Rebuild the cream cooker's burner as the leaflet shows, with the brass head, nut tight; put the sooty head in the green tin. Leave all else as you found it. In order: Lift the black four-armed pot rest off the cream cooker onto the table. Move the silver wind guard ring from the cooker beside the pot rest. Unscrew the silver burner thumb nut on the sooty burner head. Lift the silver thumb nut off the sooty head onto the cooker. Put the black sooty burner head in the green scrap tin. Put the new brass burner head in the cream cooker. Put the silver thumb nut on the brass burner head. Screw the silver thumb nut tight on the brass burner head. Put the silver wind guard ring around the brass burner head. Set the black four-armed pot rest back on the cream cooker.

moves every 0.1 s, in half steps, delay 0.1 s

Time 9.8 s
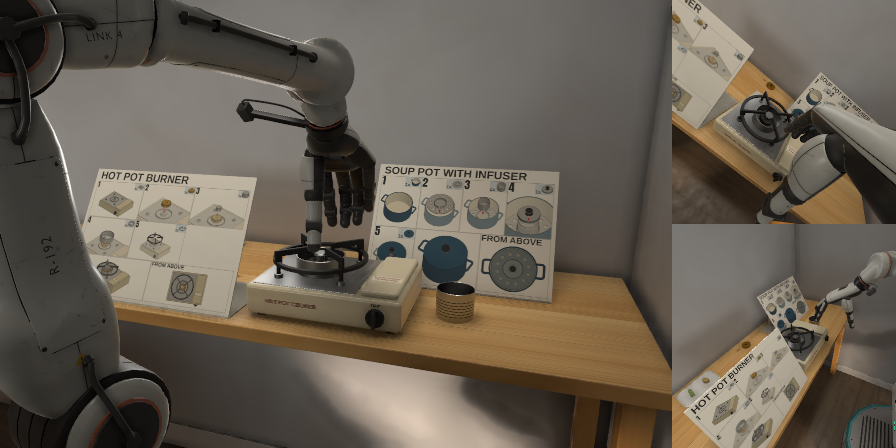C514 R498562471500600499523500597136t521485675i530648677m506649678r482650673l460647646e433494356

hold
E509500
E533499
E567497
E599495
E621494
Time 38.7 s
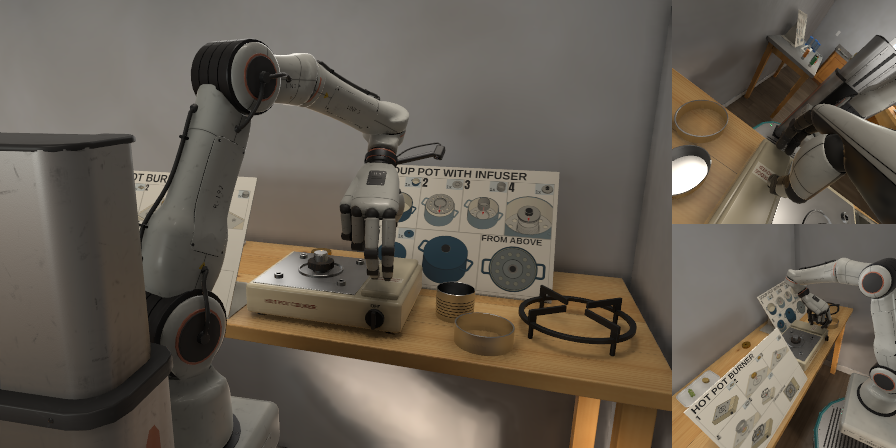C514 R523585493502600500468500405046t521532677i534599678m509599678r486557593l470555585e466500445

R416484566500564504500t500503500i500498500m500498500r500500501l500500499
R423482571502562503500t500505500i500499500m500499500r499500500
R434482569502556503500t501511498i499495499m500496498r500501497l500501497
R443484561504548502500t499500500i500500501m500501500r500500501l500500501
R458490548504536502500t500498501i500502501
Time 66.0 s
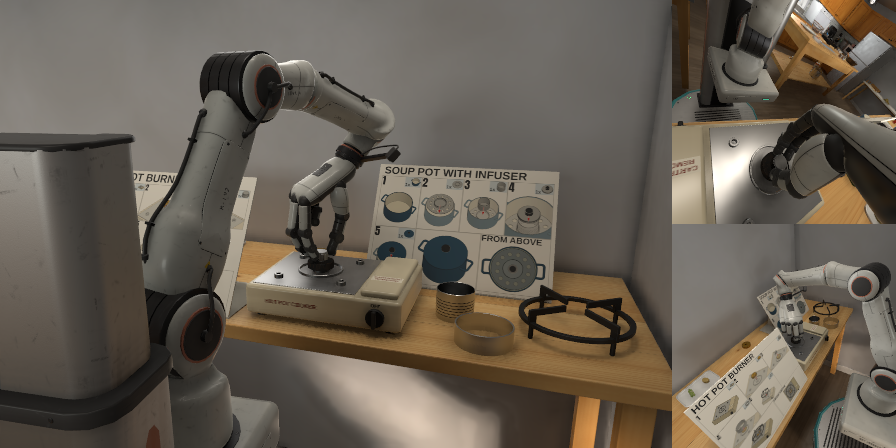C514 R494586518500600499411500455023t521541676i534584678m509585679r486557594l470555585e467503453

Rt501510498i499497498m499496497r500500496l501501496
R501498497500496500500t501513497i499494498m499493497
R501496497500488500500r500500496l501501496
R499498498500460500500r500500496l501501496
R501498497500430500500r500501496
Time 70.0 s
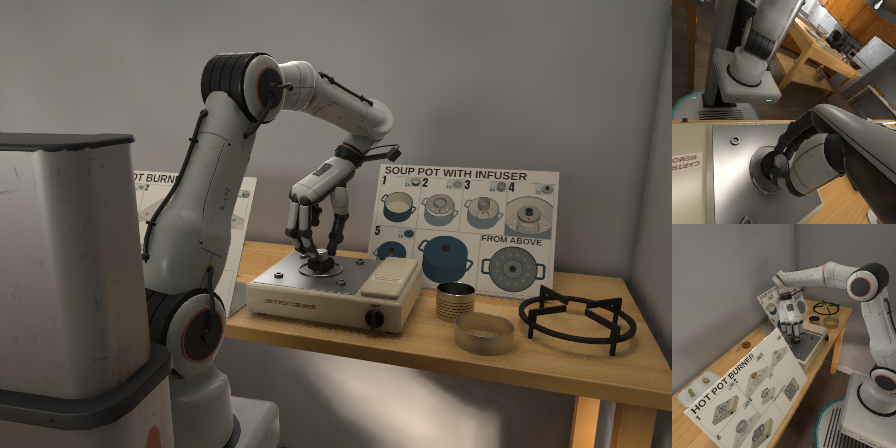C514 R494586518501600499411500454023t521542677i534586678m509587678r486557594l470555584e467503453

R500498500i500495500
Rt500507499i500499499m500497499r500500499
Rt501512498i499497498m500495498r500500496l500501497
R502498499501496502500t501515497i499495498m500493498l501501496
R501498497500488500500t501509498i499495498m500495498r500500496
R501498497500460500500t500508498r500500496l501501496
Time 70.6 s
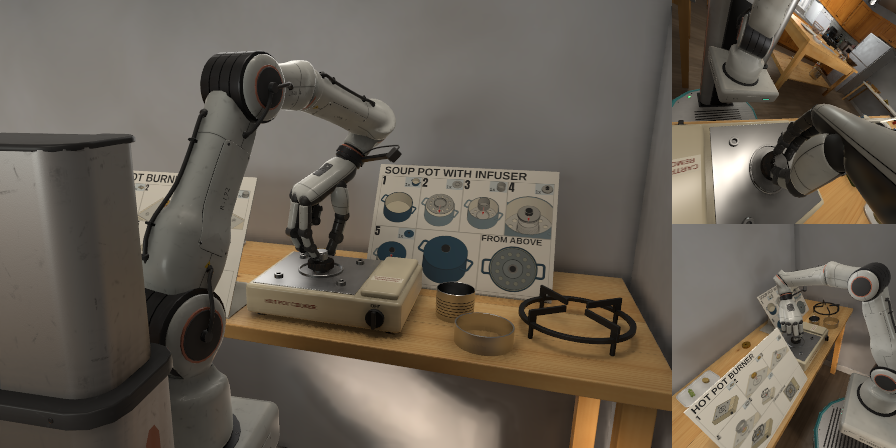C514 R494586519500600500411500454021t522543676i534585678m509586678r486557591l470556582e467503453

R499500498502430499500r500500496
R499500498499412498500t500509498r500501496l500501497
R501500497499400498500t501510498m500494498r500501496l500501497
R502500499499394498500t501512497i499494498r500501496l500501497
R502500499498392497500r499501496l500501497
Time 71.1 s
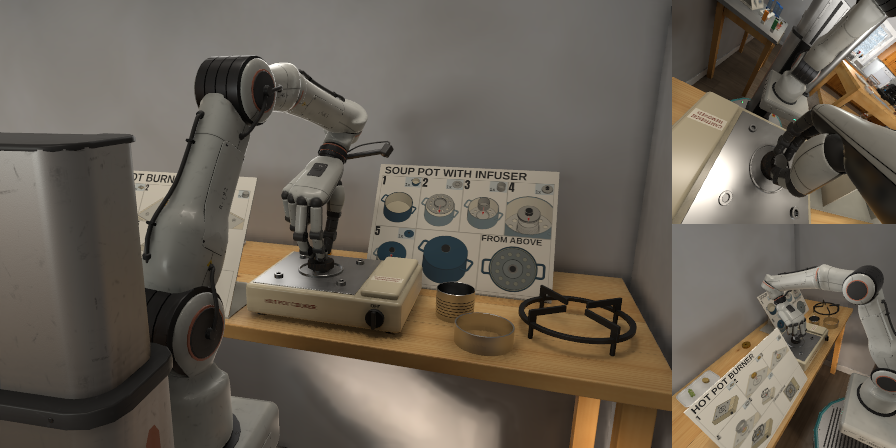C514 R494586519499600501457501410020t522543676i534585678m509585678r486557585l470558576e463504457

R502500499498390497500r499501497l500501497
R502500499498390497500r499502498
R502500499500392496500t501512497i499495499r500502498
R500500500501394497500
R500500500502396499500
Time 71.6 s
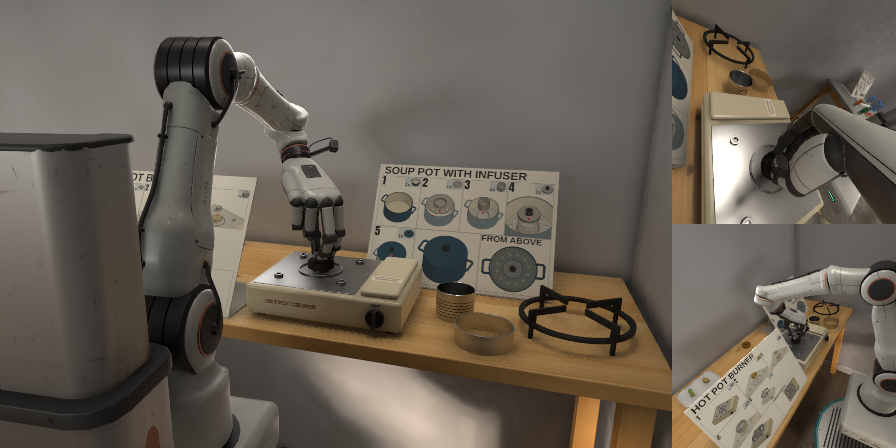C514 R495586519499600500556500417020t522543676i534584677m509585678r486559580l469559573e451497445

R500500500502394499500
R500500500503394498500m499494498r499502499
R500500500503398498500
R500500500504410500500t500508498i499497499m500496499r500501500
R500500500504436500500t500501500i500499500m501500500r500499500
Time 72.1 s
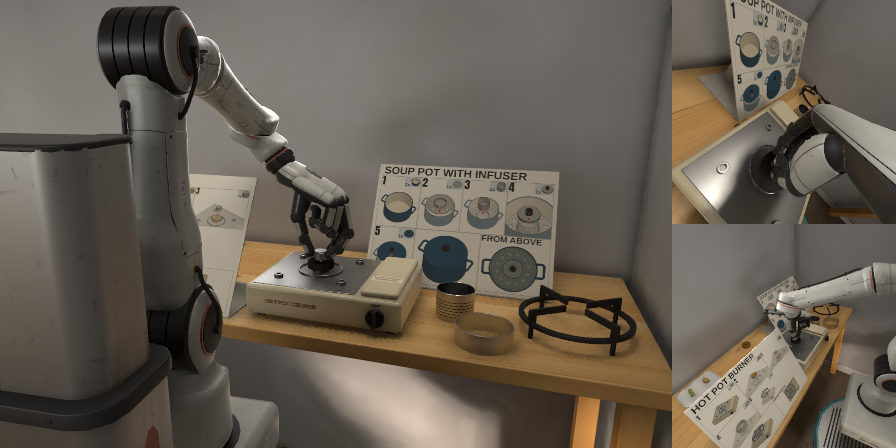C514 R495586519500600498600500503020t522543676i534584678m508585677r485561579l469559572e445493417

R499500498504466500500t500499500i500501500m501501500
R499500498504492500500t500499500i500502500m500502500r500499500
R500500500503522501500t500498500i500502500m500502500
R502500499500564500500t500498500i500503500m500503500
R502502499500594500500t500496500i500507500m500507500r500499502l501498503
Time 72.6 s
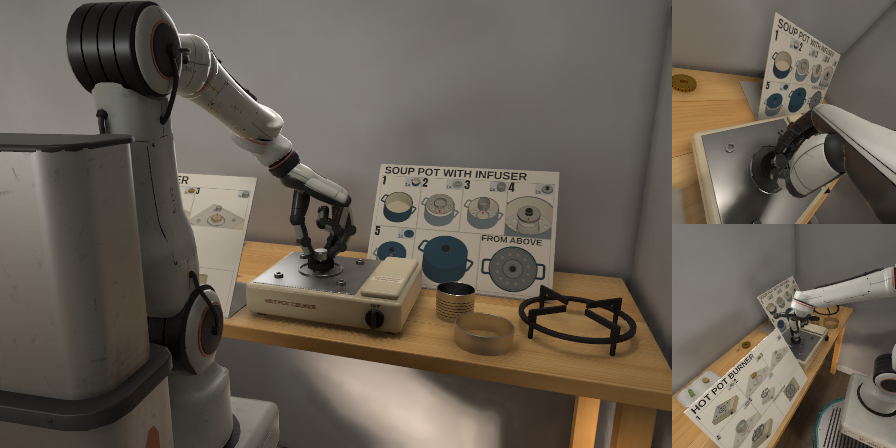C514 R494586519500600500596500528024t521541677i534586678m509588678r486560580l469559572e443493408

R500502500500606500500t500498500i500507500r500496505l500499505
R500502500498608501500m500504500r500498508l501496506
R502500499497608502500l501498507
R502500499495610503500r500500504l501499506
R502502499495610503500r500500503
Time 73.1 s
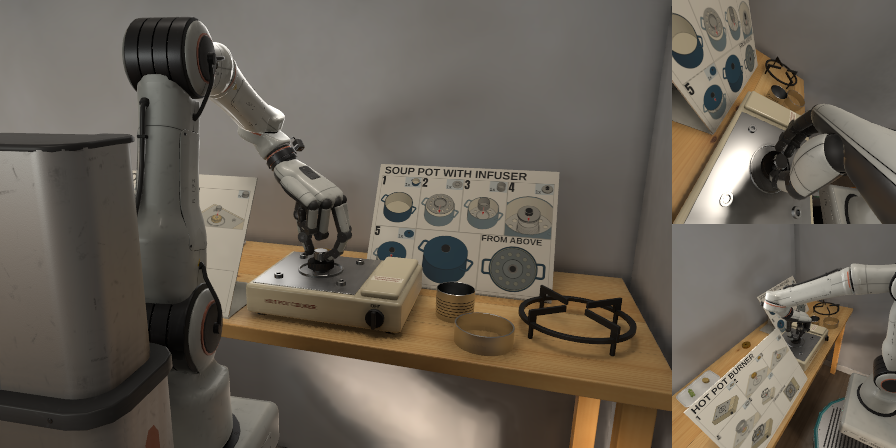C514 R495586519501600502579501438035t521538677i534594678m509594678r486557588l470555579e448495436

R500502500497610502500r500500503l501500503
R500500500499608503500r500500503
R499500498499608503500r500500503l500500501
R501500497499608503500
R499498498499608503500t500504500i500496500m500496500
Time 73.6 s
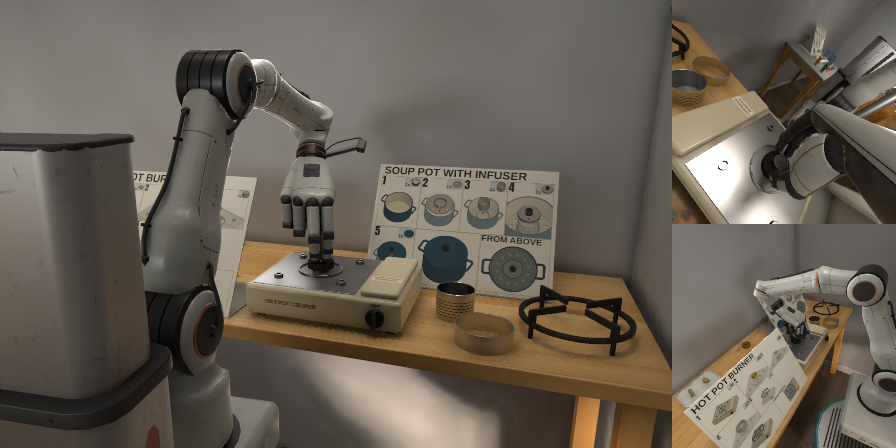C514 R494586519501600501489501401035t521538677i534594678m509594678r486557592l470555584e458503456

R499496498500602504500t500506500i500495500m500495500
R499496498502594503500i500495500m500495500
R501496497501572502500t500500499i500495500m500495500
R499496498501550502500t500499500i500495500m500495500
R500496500504526502500i500495500m500495500
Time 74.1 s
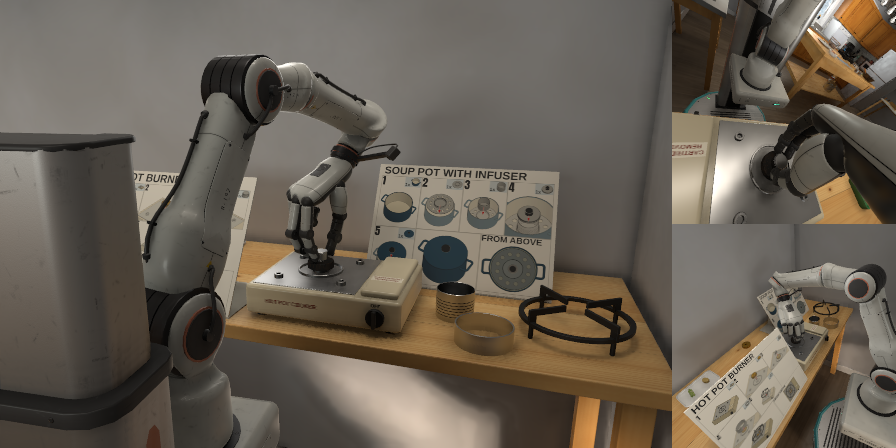C514 R494586518501600499417500445025t521542677i534588678m509588678r486557593l469555584e467504455

R499496498504510502500i499494500m500495500
Rt501503499i499498499m500498499
Rt501509498i499497498m499497498r500500498l501500498
Rt502513497i499496498m499496497r500500496l501501496
R502496499500494500500t501513497i499494498m500495497r500500496
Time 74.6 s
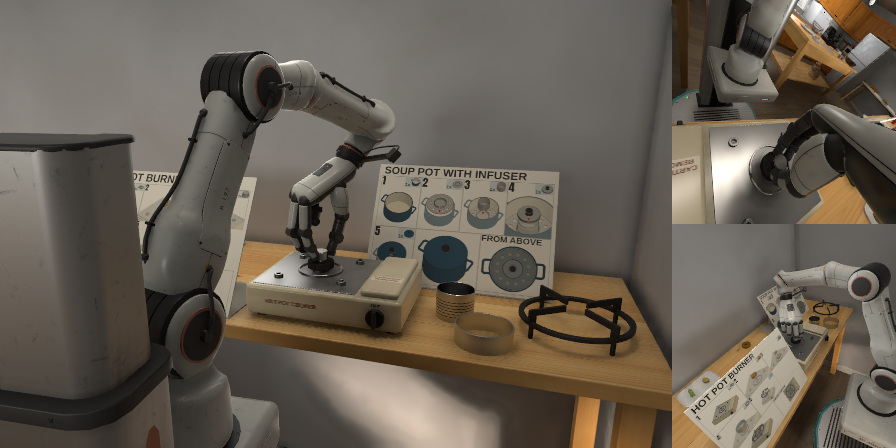C514 R494586518500600500411500455022t521542677i534584678m509585678r486557593l470555584e467503453

R499496498500486500500i499493498m500494497r500500496l501501496
R499498498502458499500m500493498r500500496l501501497
R501498497502428499500r500501496l501501497
R501498497499410498500r500501496l500501497
R502500499498398497500
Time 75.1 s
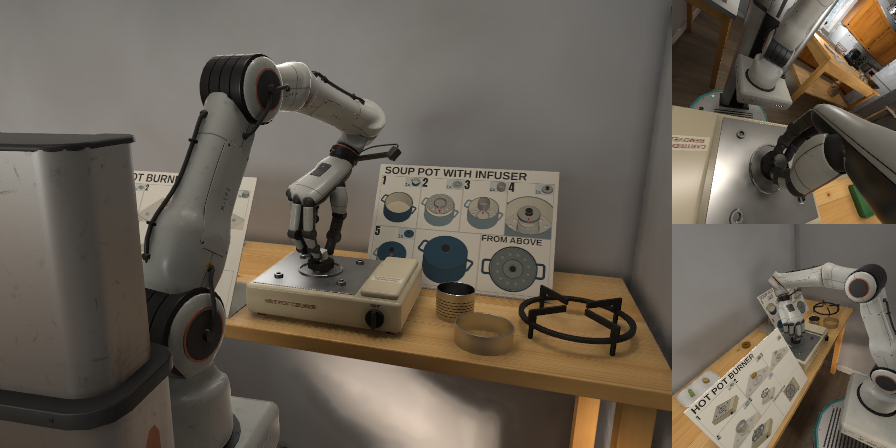C514 R494586519500600501428501430020t521543676i534584678m509585678r486557586l470557578e466504455

R502500499498392497500r499501496l500501497
R502500499498392497500
R502500499498392497500r499501497l500501497
R502500499499392498500
R502500499499392498500t500512497r500502498
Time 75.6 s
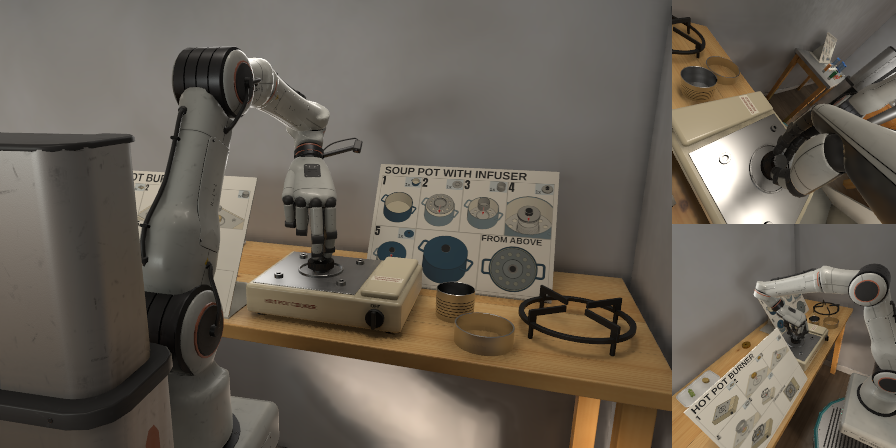C514 R494586519499600501519501402020t521543676i534584678m509584678r486558581l469559574e455501453

R500500500501392497500
R500500500502394496500
R500500500503394498500
R500500500502394499500
R498500501502396499500
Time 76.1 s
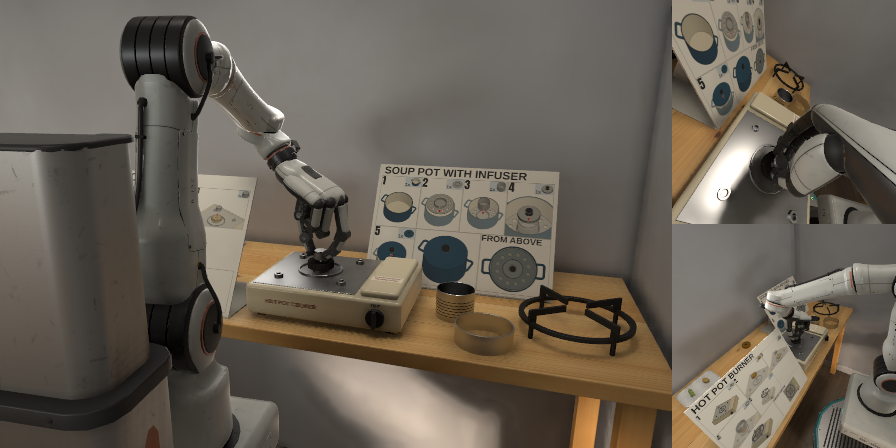C514 R495586519499600499594501465020t521543676i534583678m509584678r486560580l469559572e447493428

R497500499503410498500t500507498i499497499m500497498
R499500498506438499500t500501500i500499500m500499500
R499500498504466500500t500499500i500501500m500501500
R499500498503494501500t500498500i500501500m500501500
R500500500503528501500t500498500i500502500m500502500
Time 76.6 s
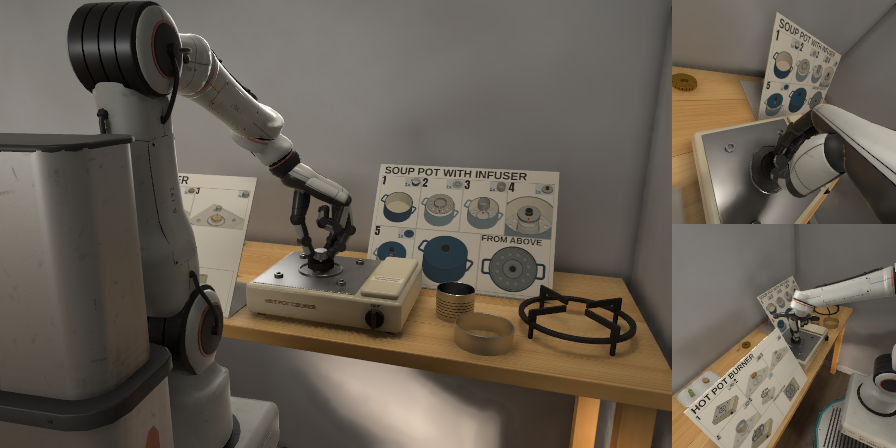C514 R494586519500600499594500534022t521542677i534585678m509585678r486560580l469559572e443493407

R500502500502566499500t500497500i500502500m500502500
R502502499500594500500t500496500i500509500m500508500r500498503l500499502
R502502499498606501500t501498500i500507500m500509499r500498509l500499505
R502500499497608502500t501500500m500506500r500498508l501496506
R500502500496610500500m500501500l501498507
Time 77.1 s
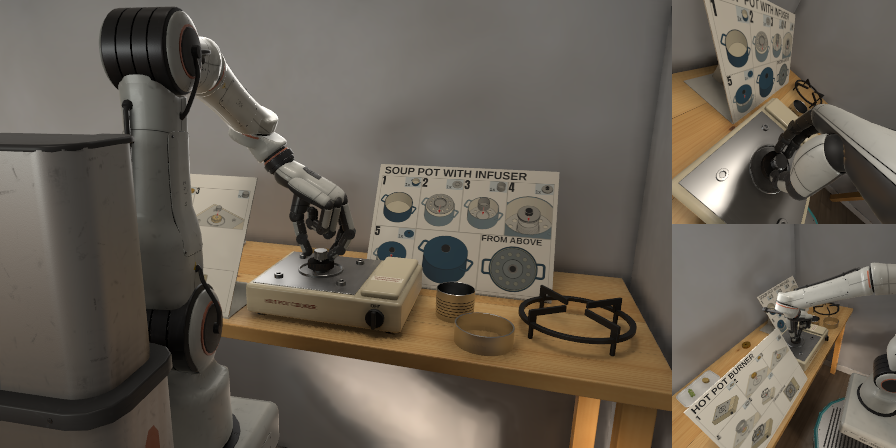C514 R495586519500600502596500473034t521538677i534593678m509594678r486558583l469558575e446493424

R500502500497610502500r500500503l500500504
R500502500497608502500m500499500r500500503l500501504
R502500499497608502500r500500503
R502500499498608504500r500500503l501499503
R501500497499610503500r500500503l501499501
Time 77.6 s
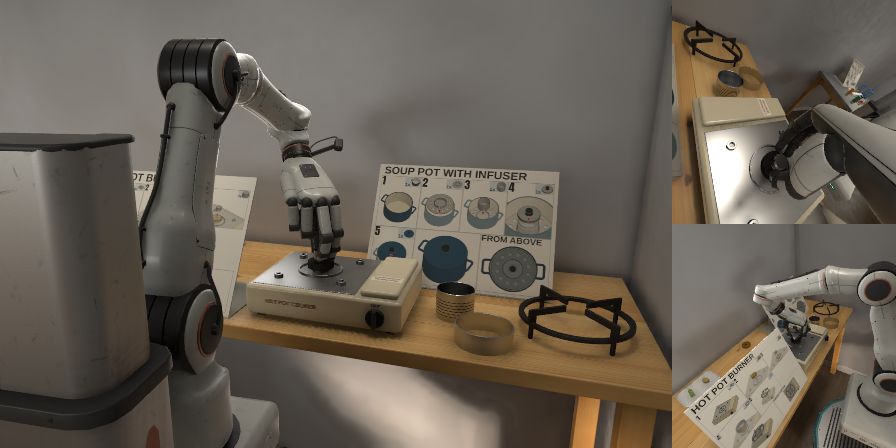C514 R494585519501600501527500404034t521538677i534594678m509595678r486557591l469557583e454500451

R501500497499608503500l501499501
R499500498499608503500t500505500i499495500m500495500
R499498498502602503500
R499496498502592503500t500505500i500495500m500495500
R501494497502570503500t500499500i500495500m500495500
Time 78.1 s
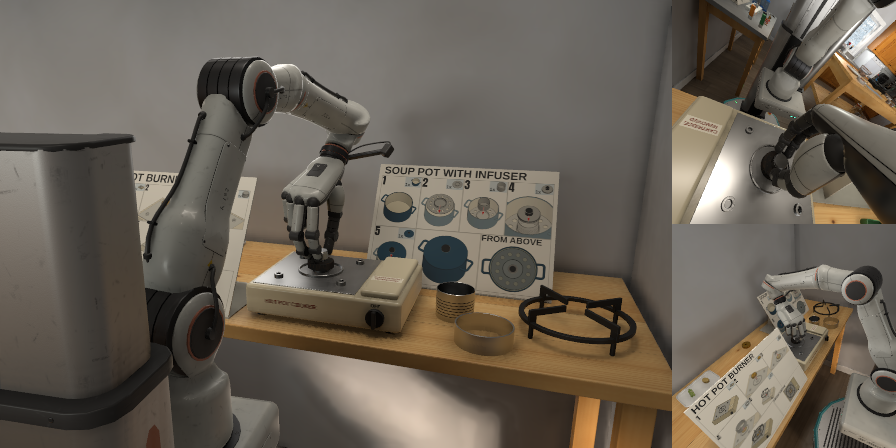C514 R494586519501600499434500425027t521542677i533590678m509591678r486557594l470555585e465505457

R501496497504546502500t500499500i500495500m500495500
R499496498503524501500i500494500m500495500
Ri500500499m500498500
Rt501506499i499498499m500498499r500500499l500500499
Rt501511497i499496498m500497498r500500496l500501497
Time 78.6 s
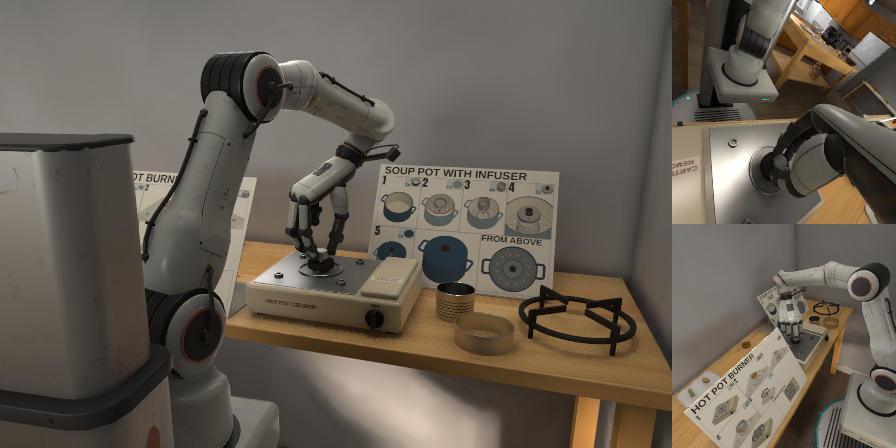C514 R494585518500600499410500455023t521541677i534585679m509585678r486557594l470555585e467503453

Rt501514496i499493498m500495497l501500496
R501498497500494500500r500500496l501501496
R501496497500484500500t501512497i499493498m499494498r500500496l501501496
R501498497502454499500r500500496
R501498497502426499500r500501496l500501497
